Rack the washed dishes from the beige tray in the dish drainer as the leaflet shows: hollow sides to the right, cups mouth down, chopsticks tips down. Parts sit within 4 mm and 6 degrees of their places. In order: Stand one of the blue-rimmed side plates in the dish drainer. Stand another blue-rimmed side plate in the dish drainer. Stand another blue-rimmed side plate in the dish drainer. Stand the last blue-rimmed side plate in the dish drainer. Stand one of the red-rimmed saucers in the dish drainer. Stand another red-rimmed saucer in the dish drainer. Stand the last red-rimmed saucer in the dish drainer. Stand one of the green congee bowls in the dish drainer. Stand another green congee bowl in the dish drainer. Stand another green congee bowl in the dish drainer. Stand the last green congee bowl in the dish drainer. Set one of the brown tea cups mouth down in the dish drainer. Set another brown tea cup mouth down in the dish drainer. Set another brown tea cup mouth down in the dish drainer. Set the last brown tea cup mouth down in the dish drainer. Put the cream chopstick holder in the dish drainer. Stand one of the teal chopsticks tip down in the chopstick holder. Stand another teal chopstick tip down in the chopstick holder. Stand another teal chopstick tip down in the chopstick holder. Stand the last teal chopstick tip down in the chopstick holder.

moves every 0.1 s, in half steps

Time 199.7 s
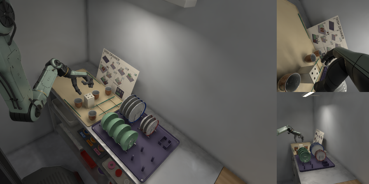C539 R436694477548585478553492584075t519509648i530603650m508603650r487548580e402648377

R426548503483474479500
R443544495486478482500
R449548485486478482500
R453550478484476482500
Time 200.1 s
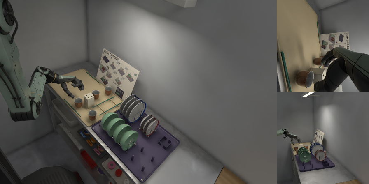C539 R422704477566572479535495594075t519509648i531603650m508603650r487548580e400648377

R461542480487480485500
R473532483492486489500
R486518491495494496500
hold
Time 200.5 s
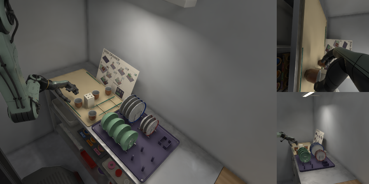C539 R416711473575564482524499597075t519509648i531603650m508603650r487548580e400648377

R500500500499500502500
hold
R503502499t501501500i500499500m500499500
R512512497
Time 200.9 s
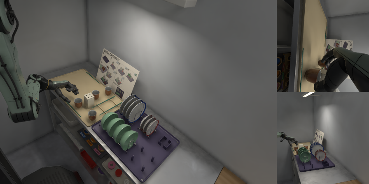C539 R416711473575564482524500597075t519509648i531603650m508603650r487548580e400648377

R522526495t500502500i500498500m500498500
R528534493t500505500r500500499
R528534491t500503500i500498500r499500500
R524530491t500503500m500499500
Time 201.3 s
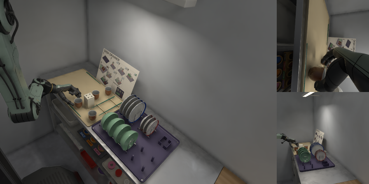C539 R422718472575564482524500597070t520512648i530601650m508602650r487548579e400648376

R520524494t500506500i500496500m500496500r500500498
R517518497t500502500i500497500m500497500r501500500
R512514497t500502500i500498500m500499500
R508508497t500499500m500499500
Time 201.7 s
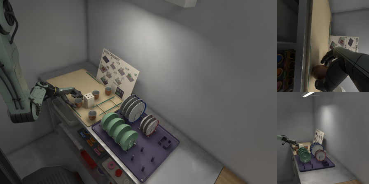C539 R425723471575564482524500597063t520516648i530598650m508599650r487548579e401648375

hold
hold
Rt500501500i500498500m500499500
Rt500505500i500495500m500495500
hold
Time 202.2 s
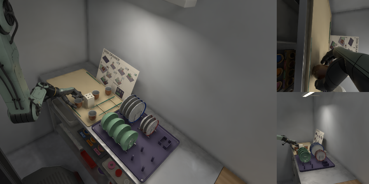C539 R426723471575564482524500597060t520516648i530596650m508597650r487548579e401648375

Rt500504500i500495500m500495500
Rt500504500i500495500m500495500
Ri500495500m500495500
Rt500503500i500495500m500495500
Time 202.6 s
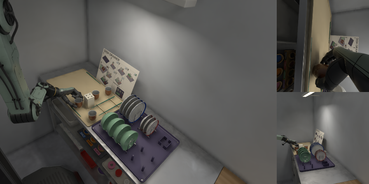C539 R426723471575564482524500597050t520521649i530589650m508590650r487548579e401648375

Rt499500500i501500500m500499500
Rt500504500i500499500m500499500r500500499
Rt500509499i500498500m500497499r500500497
Rt501511499i499496500r500500496
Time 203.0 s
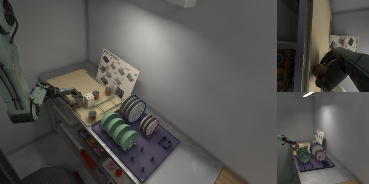C539 R426723471575564482524500597048t520522649i531589650m508589650r487548577e401648375

Ri499496499
Rt501511499i499494499m500494499r500500497
Rr500500497
Rm500493498r500500497
R500496500i500494499r500500497
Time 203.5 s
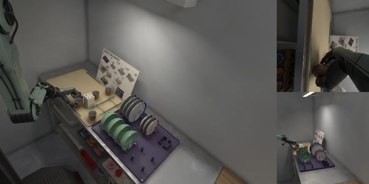C539 R426723471575564482524500597047t520522649i530589650m508589650r487548573e401648375

R496480500501498507500r500501497
R489464499501498516500
R482464501503496528500t500511498m499495499r499501497
R478472505504494539500
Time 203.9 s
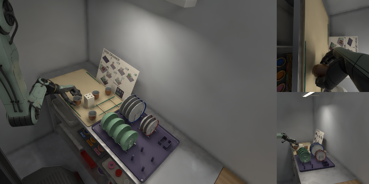C539 R423717471566573484521502598047t520522649i531588650m508589650r487549570e402648370

R480480510504494544500
R482486514505496542500r500502499
R487490518506496540500
R492494523506494540500
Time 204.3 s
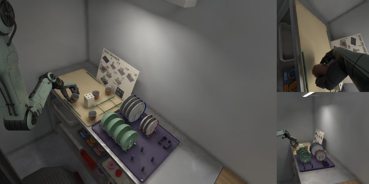C539 R418715474540591489516505599047t520522649i531588650m508589650r486551568e403648365

R495498524506494540500
R498502528506496540500
R504504535506496540500
R507506541505494542500
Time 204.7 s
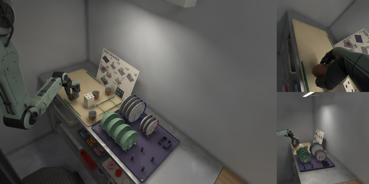C539 R416715481510599494510505599047t520522649i531588650m508589650r486551568e402648369

R509508542505494542500
R512508545506496540500
R516510547504496539500
R519510549504494539500
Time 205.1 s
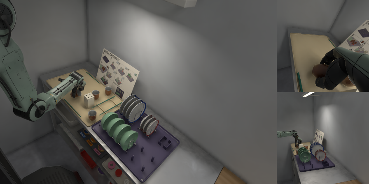C539 R417718491479598496504505600047t520522649i531588650m508589650r486551568e406648382

R521508550505496537500
R521506545505496533500
R520506542504496530500
R519506540503498526500
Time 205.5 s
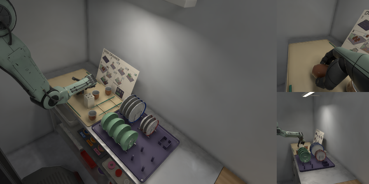C539 R421719501454589498499502600047t520522649i531588650m508589650r486551568e416643399

R517506534503498521500
R517508530502498519500
R515508525501498516500
R509512513500500509500
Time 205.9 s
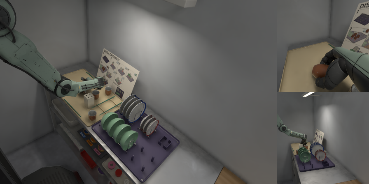C539 R424720508441580498497500600047t520522649i531588650m508589650r486551568e426636413

R503518504
R498518499
R498514499
hold
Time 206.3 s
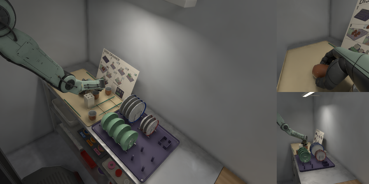C539 R424724509440580498498500600047t520522649i531588650m508589650r486551568e428633418

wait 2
Rt500507499i499496499m500496499
Rt500502500i500499500m500499500
Rt500499500i500501500m500501500
hold
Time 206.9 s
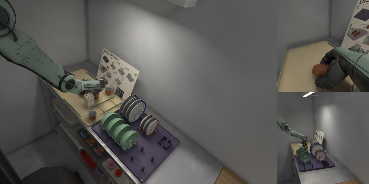C539 R424724509440580498498500600049t520521649i531589650m508589650r486551568e428633418

Rt500499500i500501500m500501500
Rt500499500i500501500m500501500
R500500500t500496500i500504500m500504500
Rt500493500i500508500m500508500r500498504
